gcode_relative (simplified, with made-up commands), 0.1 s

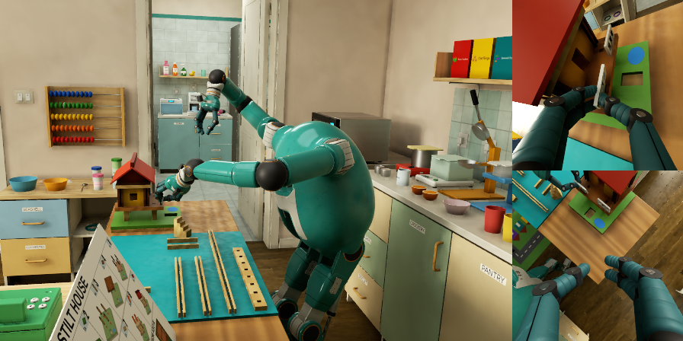R 362 -304 326, 30 22 -93, 53 -84 -2, 21, tips 0 -20 146, 12 18 146, -12 18 147. L 587 -69 117, 31 -75 -59, -87 3 -49, 0, tips 0 6 144, 12 -7 146, -12 -6 146. Base. Camera 922 1543 578, -39 -90 -21, -92 39 3

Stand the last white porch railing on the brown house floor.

T1 G91 G1 X0.0 Y0.0 Z0.0 A0.0 B0.0 C0.0 S20.4
T2 G91 G1 X-1.2 Y0.0 Z0.0 A0.1 B0.5 C0.0 S0.3
